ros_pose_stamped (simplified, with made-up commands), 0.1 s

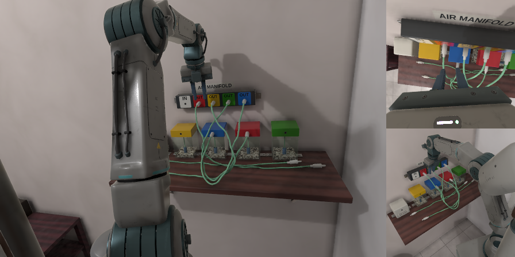R 583 247 286, 23 14 -96, 54 -84 1, 25. Camera -108 -260 459, 73 59 -33, 59 -80 -12
pose: {position: {x: 0.5834, y: 0.2469, z: 0.2857}, orientation: {x: -0.951, y: -0.278, z: -0.132, w: 0.036}}
gripper: {position: 0.0247}

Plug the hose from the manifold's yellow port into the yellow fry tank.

pose: {position: {x: 0.5470, y: 0.2687, z: 0.2826}, orientation: {x: -0.925, y: -0.357, z: -0.123, w: 0.044}}
